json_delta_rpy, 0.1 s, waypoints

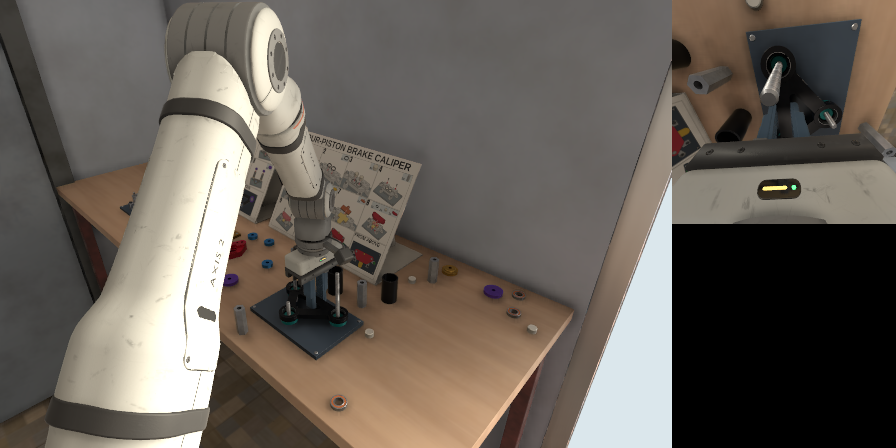R 551 252 33, 0 0 -100, -100 10 0, 18. Base. Camera 46 -217 571, 68 56 -47, 63 -78 -1

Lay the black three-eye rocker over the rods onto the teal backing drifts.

{"arm": {"position": {"x": -0.4, "y": -0.5, "z": -0.2}, "rotation": {"roll": -0.1, "pitch": -0.1, "yaw": 0.0}, "grip": 0.25}, "base": {"forward": -0.4, "left": 0.0, "turn_left": 0.0}}
